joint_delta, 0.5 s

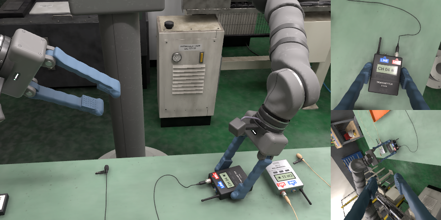R joints 90 17 -74 35 -83 105 -3, 698 -43 1124, -10 81 -58, -21 -58 -78, 40. L joints 83 28 -98 48 -87 79 -89, 709 215 871, 7 -38 -92, -98 -18 0, 63. Camera 1151 -8 1447, -77 12 -62, 15 99 1

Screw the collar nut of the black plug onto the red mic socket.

L506504499508498503504529
